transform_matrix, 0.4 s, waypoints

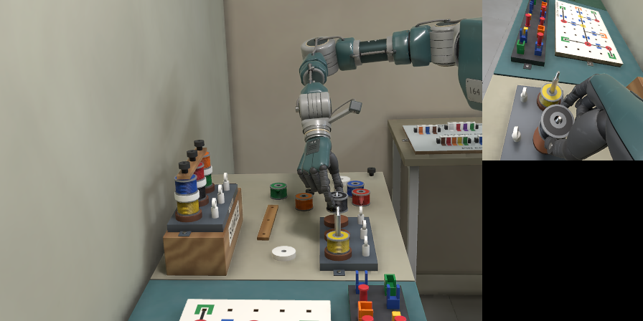R 514 -14 118, -21 28 -94, 78 62 0, 28, tips 17 17 124, 15 74 126, 6 45 63, -10 43 56, -22 42 51. Base. Camera 1220 1091 620, -38 -87 -30, -91 42 -6
matrix: -0.582 0.785 -0.213 0.514 0.734 0.620 0.276 -0.014 0.348 0.004 -0.937 0.118; gripper: 0.028; thumb: 0.017 0.017 0.124; index: 0.015 0.074 0.126; middle: 0.006 0.045 0.063; ring: -0.010 0.043 0.056; little: -0.022 0.042 0.051
base: 0.000 0.000 0.000

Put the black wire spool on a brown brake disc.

matrix: -0.583 0.785 -0.212 0.514 0.735 0.620 0.276 -0.014 0.348 0.005 -0.938 0.067; gripper: 0.013; thumb: 0.017 0.031 0.122; index: 0.017 0.061 0.123; ring: -0.011 0.043 0.055
